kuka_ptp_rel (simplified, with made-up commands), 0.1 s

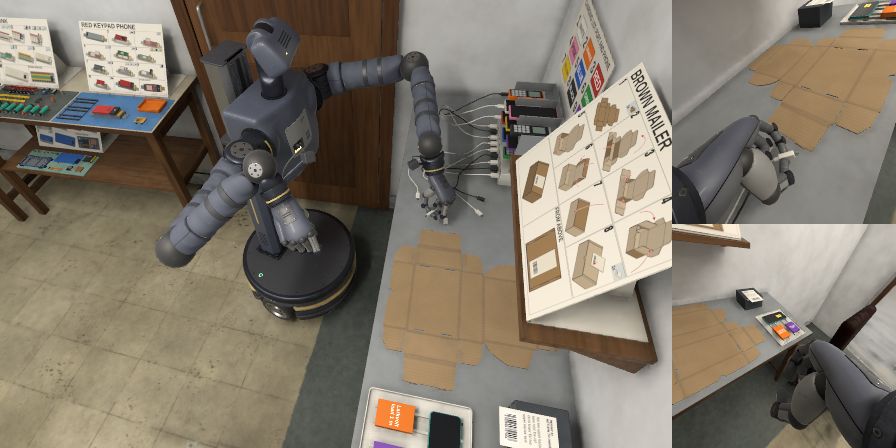R joints 79 86 -35 125 -101 104 -98, 419 -399 1040, 24 24 -94, 71 -70 0, 13, tips 17 28 106, 17 67 108, 6 43 74, -10 40 66, -22 39 60. L joints 102 24 -111 90 -95 41 -119, 587 -16 812, -19 -27 -94, -95 30 10, 0, tips 18 -36 106, 21 -54 108, 7 -45 62, -10 -43 55, -22 -42 50. Torso joints 521. Base. Camera 768 -862 1804, -34 54 -77, 88 46 -6

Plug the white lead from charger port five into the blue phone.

R: PTP_REL {A1 -0.02, A2 0.05, A3 -0.01, A4 -0.01, A5 0.02, A6 -0.06, A7 -0.02}
R: GRIP(13.0)
L: PTP_REL {A1 0.03, A2 -1.01, A3 0.11, A4 -2.12, A5 1.41, A6 1.84, A7 0.97}
L: GRIP(0.3)
